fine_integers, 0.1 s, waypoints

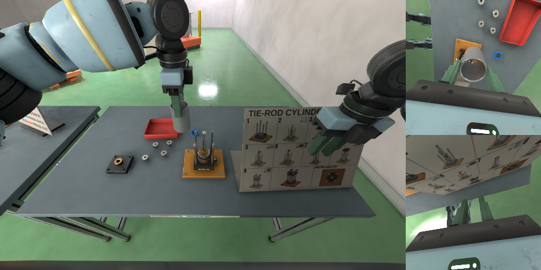R 417 -309 220, 0 1 -100, -7 -100 -1, 26. L 543 74 271, 0 1 -100, 100 1 0, 56. Base. Head 0 45. Camera 192 0 502, 71 0 -71, 0 -100 0
41687,-30936,21981,-31308,1023,-48,2561,54250,7362,27134,-22106,-22240,-102,5627,0,0,0,46,7861

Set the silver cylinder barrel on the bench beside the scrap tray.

41676,-30901,21976,-31313,1120,-39,2561,56218,14371,23134,-22290,-22158,-17,4834,19,-48,-3,89,7863
